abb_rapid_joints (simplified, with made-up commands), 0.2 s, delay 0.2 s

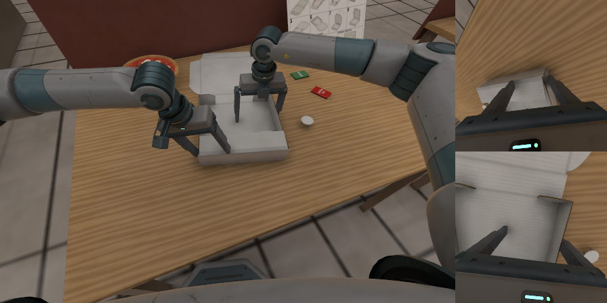R joints 83 32 -90 93 -97 86 62, 642 -161 15, 1 -1 -100, -2 -100 1, 128. L joints 82 31 -89 125 77 -71 83, 480 8 59, 8 -35 -94, 21 92 -32, 91. Torso joints 632. Base. Head -6 54. Camera 124 -6 548, 58 -6 -81, -10 -100 0
T_ROB_R: MoveAbsJ [82.9,31.9,-90.4,92.8,-96.9,86.2,62.2], v10, fine, tool0;
T_ROB_R: g_MoveTo 127.6;
T_ROB_L: MoveAbsJ [82.5,31.3,-89.1,125.4,76.9,-71.4,83.4], v10, fine, tool0;
T_ROB_L: g_MoveTo 91.3;
Set_torso [632.5];
Set_base [0.0,0.0,0.0];
Set_head [-5.6,54.5];

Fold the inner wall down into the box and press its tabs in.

T_ROB_R: MoveAbsJ [82.8,30.6,-91.8,92.1,-97.8,87.4,62.6], v40, fine, tool0;
T_ROB_R: g_MoveTo 128.0;
T_ROB_L: MoveAbsJ [82.9,28.5,-90.1,121.7,81.1,-74.2,83.5], v80, fine, tool0;
T_ROB_L: g_MoveTo 90.5;
Set_torso [630.8];
